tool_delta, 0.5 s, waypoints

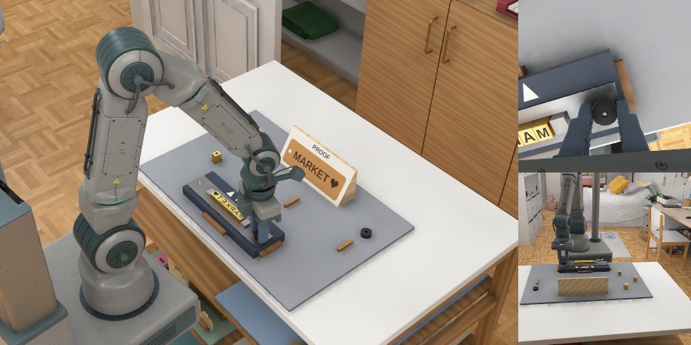R 3 1166 1130, 1 100 1, 45 0 -90, 24. Camera 1218, 0 66 75, 100 0 0

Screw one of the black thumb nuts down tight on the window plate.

R500500500500500528476
